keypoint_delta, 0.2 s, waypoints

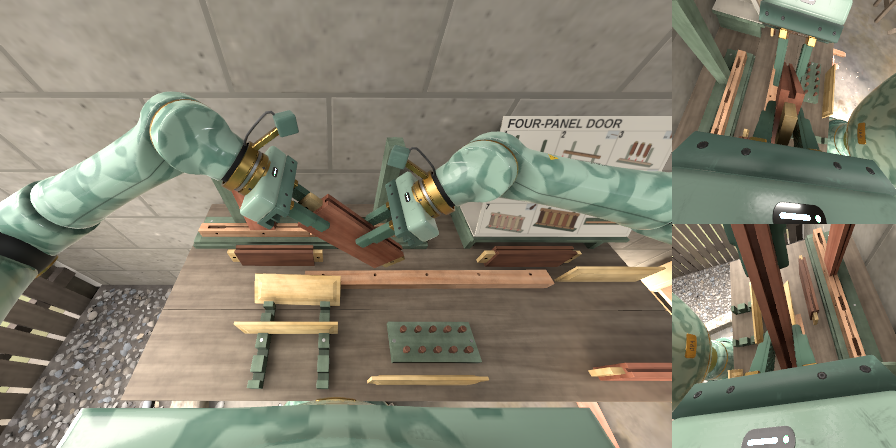R 50 340 248, -71 71 0, 0 1 100, 24. L -25 292 248, 70 71 0, 0 0 -100, 24. Base. Head 0 51. Camera 600, 0 78 62, 100 0 0

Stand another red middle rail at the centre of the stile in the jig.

R502498500500501479500501523 L500500499500500512500499491 B500500500 E499499
